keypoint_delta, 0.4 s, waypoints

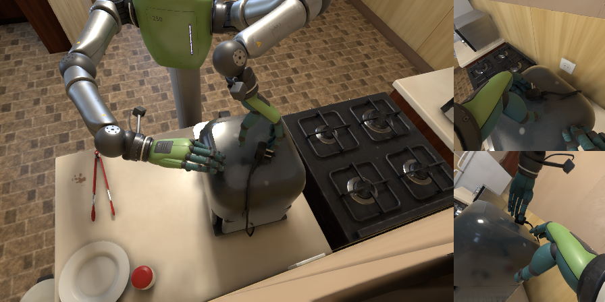R -26 573 303, 65 76 -7, 75 -65 -8, 96, tips 15 -12 123, 21 105 125, 4 106 125, -12 107 122, -28 103 103. L 111 533 341, -10 92 -39, -99 -9 5, 61, tips 15 -9 125, 21 -85 125, 4 -84 125, -13 -85 122, -28 -87 109. Camera 876, 5 86 51, 100 -6 0

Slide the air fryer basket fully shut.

R500501500503496500496502500t500500500i500500500m500500500r500500500l499501500 L502498500496500500504500500t500499500i500500500m500501500r500499500l500500500
